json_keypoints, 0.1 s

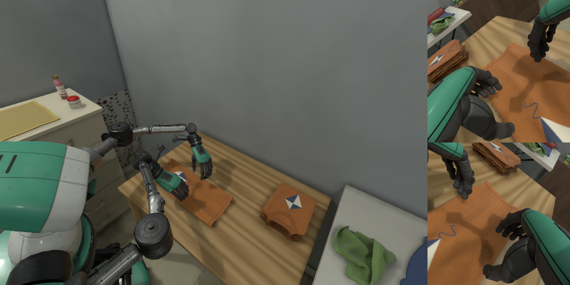R 468 186 65, 18 7 -98, 73 -67 8, 60, tips 15 9 124, 21 84 125, 4 84 125, -13 86 122, -28 87 109. L 583 253 69, -13 -15 -98, -31 94 -11, 61, tips 15 -9 124, 21 -84 126, 4 -85 126, -13 -85 122, -27 -87 109. Base. Camera 406 -407 812, 28 73 -63, 94 -34 3
{"right": {"points": [446.9, 177.4, 182.4, 439.0, 213.0, 61.3, 497.7, 159.2, 68.0], "thumb": [15.3, 9.4, 124.4], "index": [21.2, 84.3, 125.4], "middle": [3.8, 84.4, 125.3], "ring": [-12.8, 85.6, 121.9], "little": [-27.6, 86.9, 109.1]}, "left": {"points": [598.5, 271.5, 186.4, 570.1, 291.2, 64.6, 595.3, 214.9, 73.2], "thumb": [15.2, -8.9, 124.5], "index": [21.3, -84.4, 125.6], "middle": [3.8, -85.1, 125.7], "ring": [-12.7, -85.2, 121.8], "little": [-27.4, -87.0, 109.5]}, "base": [0.0, 0.0, 0.000]}

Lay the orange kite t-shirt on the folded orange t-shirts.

{"right": {"points": [447.1, 177.7, 178.0, 439.6, 213.3, 56.9, 497.7, 159.1, 63.6], "thumb": [15.5, 9.7, 124.4], "index": [21.2, 84.1, 125.4], "middle": [3.8, 84.2, 125.3], "ring": [-12.8, 85.7, 122.0]}, "left": {"points": [597.7, 271.7, 181.0, 568.9, 292.1, 59.4, 594.7, 216.1, 67.3], "thumb": [15.2, -9.2, 124.5], "index": [21.3, -84.2, 125.6], "middle": [3.8, -84.4, 125.7], "ring": [-12.7, -85.0, 121.8]}}
